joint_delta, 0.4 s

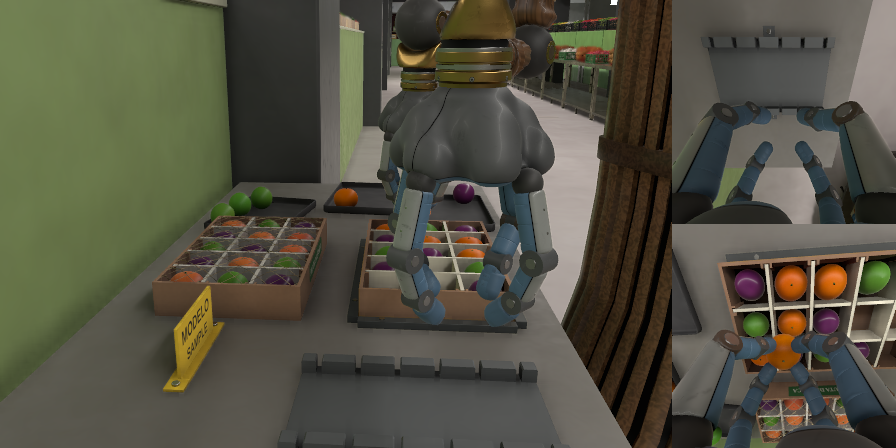R joints -7 1 -27 102 0 -103 14, 470 11 937, 0 -1 -100, 94 34 -1, 36, tips 0 -28 178, 27 0 178, 0 27 178, -28 0 178. L joints 66 72 -116 81 74 -63 47, 640 504 980, 0 0 -100, -92 -40 0, 55, tips 0 37 179, 37 0 179, 0 -37 178, -37 0 179. Torso joints 637. Camera 891 965 1195, -27 -92 -28, -96 28 0

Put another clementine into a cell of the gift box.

R424607460387563527601486t500506497i490501495m500490495r511500495 L500500500501500500500501t500500500i500500500m500500500r500500500
